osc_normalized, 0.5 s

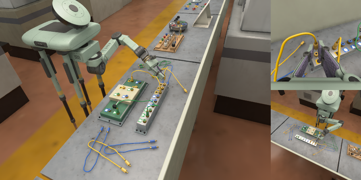R 737 77 138, 82 -31 -49, -37 -93 -4, 13. Base. Camera 1081 -939 893, -38 68 -63, 90 42 -9

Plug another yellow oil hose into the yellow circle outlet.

[0.009, 0.001, -0.107, 0.014, 0.042, 0.000, 1.00, 0.000, 0.000, 0.000]
